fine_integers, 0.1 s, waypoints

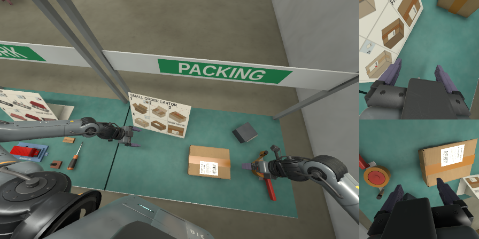R 349 -339 1045, -6 20 -98, -28 94 21, 88. L 268 332 964, 21 -45 -87, -91 -42 0, 88. Base. Head 22 69. Camera 212 21 1728, 33 14 -93, 38 -93 0
34935,-33894,104523,4450,-30600,-3213,8835,26807,33155,96401,23558,-15021,6274,8848,0,0,0,3846,12016

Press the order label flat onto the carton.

done
